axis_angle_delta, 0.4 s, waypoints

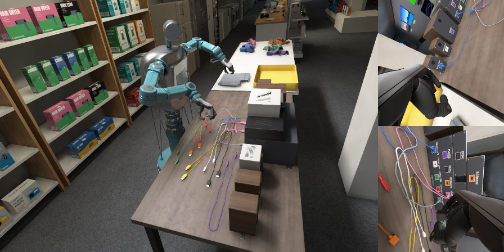R 431 -391 147, 13 -62 -78, 98 20 0, 15, tips 17 26 106, 17 68 107, 6 43 75. L 428 370 164, 12 24 -96, -89 45 0, 13, tips 17 -28 106, 17 -67 108, 6 -44 74. Base. Camera 789 -1485 830, -34 78 -52, 94 33 -12

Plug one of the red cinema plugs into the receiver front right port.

right position: 0.0 -0.1 0.0; rotation: 0.78 0.62 0.05 0.1; gripper: 1.5; thumb: 0.0 0.0 0.0; index: 0.0 0.0 0.0; middle: 0.0 0.0 0.0
left position: 0.0 -0.1 0.0; rotation: 1.00 -0.03 0.01 0.1; gripper: 1.2; thumb: 0.0 0.0 0.0; index: 0.0 0.0 0.0; middle: 0.0 0.0 0.0
base: -0.9 7.6 0.0
